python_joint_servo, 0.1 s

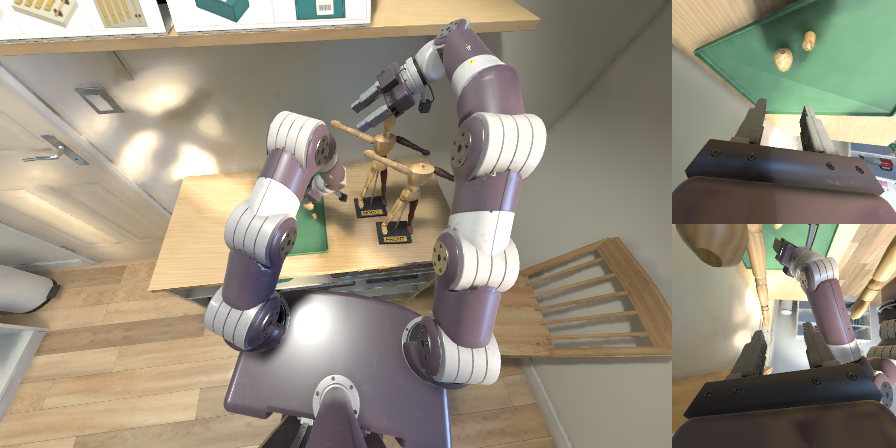R joints -6 45 -12 61 -131 -90 69, 535 28 462, -12 75 -65, -92 -33 -22, 53. L joints -15 46 6 102 112 -39 -31, 521 199 134, 28 52 -81, -94 31 -12, 48. Torso joints 761. Base. Camera 12 10 802, 51 8 -86, 15 -99 0
right.servo_j([-0.101, 0.786, -0.213, 1.056, -2.286, -1.572, 1.201])
right.gripper.move(0.053)
left.servo_j([-0.262, 0.808, 0.101, 1.781, 1.953, -0.673, -0.544])
left.gripper.move(0.048)
torso.move(0.761)
base.move(0.000, 0.000, 0.000)

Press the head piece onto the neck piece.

right.servo_j([-0.101, 0.783, -0.213, 1.059, -2.286, -1.573, 1.200])
left.servo_j([-0.274, 0.996, 0.034, 1.577, 2.174, -0.781, -0.706])
